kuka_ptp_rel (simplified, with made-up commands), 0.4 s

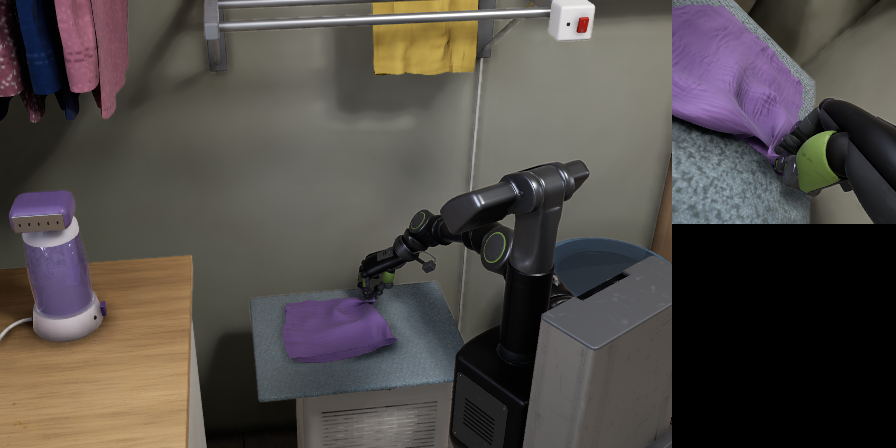R joints 103 27 23 39 13 -52 -84, 649 -210 41, 7 3 -100, 62 78 7, 0, tips 15 48 108, 21 61 112, 5 57 111, -12 48 56, -26 45 51. Torso joints 466. Camera -578 814 1149, 70 -52 -50, -60 -80 -1

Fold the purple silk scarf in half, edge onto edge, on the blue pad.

PTP_REL {A1 -0.92, A2 -0.16, A3 0.17, A4 -1.78, A5 0.12, A6 -0.99, A7 -0.08}
